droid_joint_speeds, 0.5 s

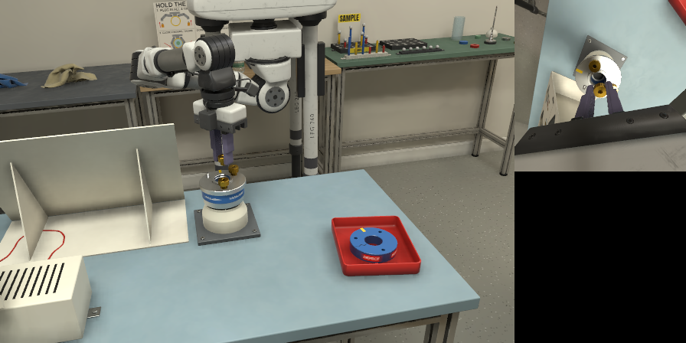R joints 77 107 -70 106 -68 103 -99, 653 -152 176, 0 0 -100, 72 70 0, 20. Torso joints 557. Base. Camera 1557 -156 588, -89 7 -45, 10 99 -4

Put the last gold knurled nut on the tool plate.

[0.18, -0.06, -0.04, 0.07, -0.04, -0.04, -0.48, 0.92, -0.002, 0.000, 0.000, 0.000]
